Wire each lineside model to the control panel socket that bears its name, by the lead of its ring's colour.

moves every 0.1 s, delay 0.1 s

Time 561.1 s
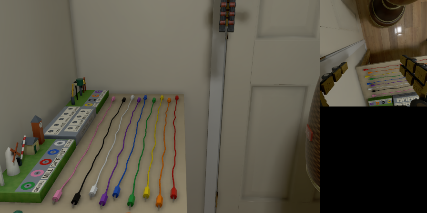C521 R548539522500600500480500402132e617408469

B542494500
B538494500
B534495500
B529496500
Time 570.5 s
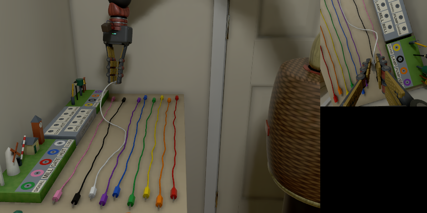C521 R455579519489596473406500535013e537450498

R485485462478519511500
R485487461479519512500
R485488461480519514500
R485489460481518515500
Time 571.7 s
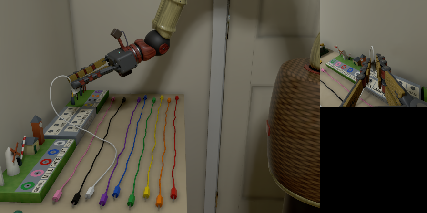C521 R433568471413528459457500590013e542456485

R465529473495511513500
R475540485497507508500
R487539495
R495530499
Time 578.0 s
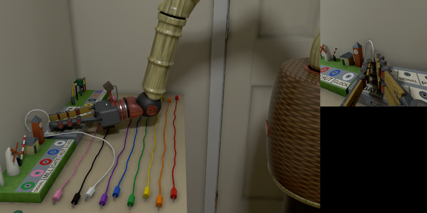C521 R420595461405507470470499595013e526493474

hold
hold
R506497502500500498500
R518491505500500496500
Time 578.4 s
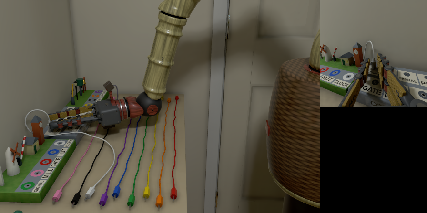C521 R420595461405507470470499595021e526493474

R527479508501497494500
R531463509503492490500
R526456506506485484500
R520463498509480479500
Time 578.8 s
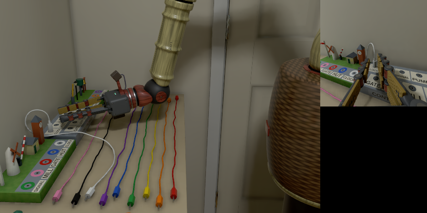C521 R429588463407516466466501594021e531479478

R513476491512477477500
R508485488514475478500
R505488488515474480500
R505490488516472482500
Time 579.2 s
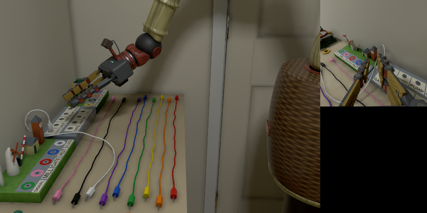C521 R435577460430547447440501580021e538456481

R504490487517470485500
R503492486518469487500
R503494485518469489500
R503495484519469491500
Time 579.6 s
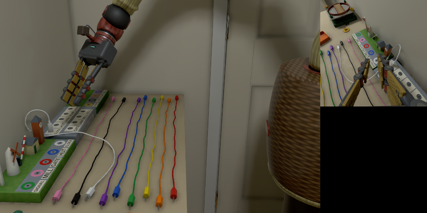C521 R436574455466572439414502550021e533450478

R503495484520469493500
R503495483520468496500
R505496482520468498500
R505496481520468500500
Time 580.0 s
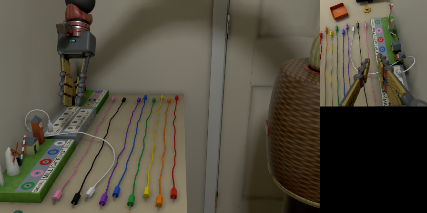C521 R437573448498589454401503510021e526452469

R506496480520469503500
R506496480520468505500
R508497481518468507500
R508497481515467508500
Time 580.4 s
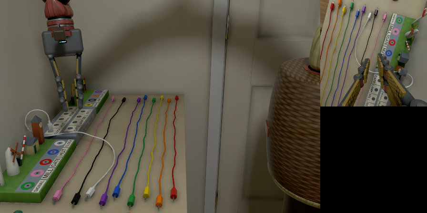C521 R439572440509598482406503467021e525451455

R509498481512466508500
R509498481508465508500
R510499481505464506500
R509499481502464504500
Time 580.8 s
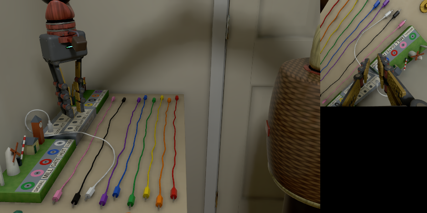C521 R443572432501600503431503428021e530446444

R510500482500463502500
R509500482498463501500
R508500483498464500500
R509500482498464499500
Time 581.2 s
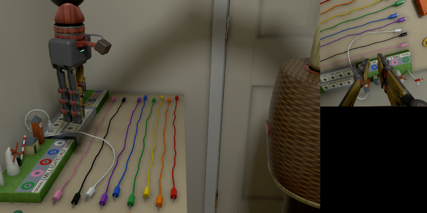C521 R446573424495600503476501403021e534443440

R509501482499463499500
R509501482498463500500
R509501483498463500500
R509501483498463500500
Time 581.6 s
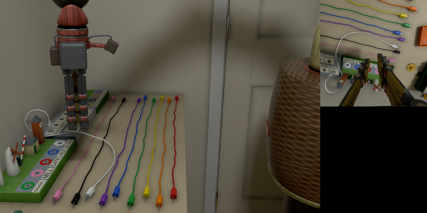C521 R449574416495600499527500404021e535442438

R508502482498463500500
R509505481498463499500
R509508481499463499500
R510513479499463500500
